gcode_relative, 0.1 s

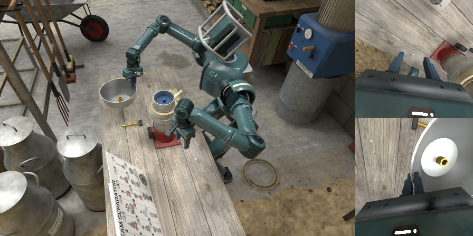R 527 -169 903, 13 6 -99, 89 43 14, 5. L 371 371 990, 1 0 -100, 34 -94 1, 52. Base. Camera 564 994 1854, -18 -65 -74, -97 25 1

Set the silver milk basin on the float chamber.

T1 G91 G1 X-8.8 Y11.4 Z25.3 A-0.3 B0.2 C1.1 S0.0
T2 G91 G1 X0.0 Y0.0 Z0.0 A0.0 B0.0 C0.0 S52.3
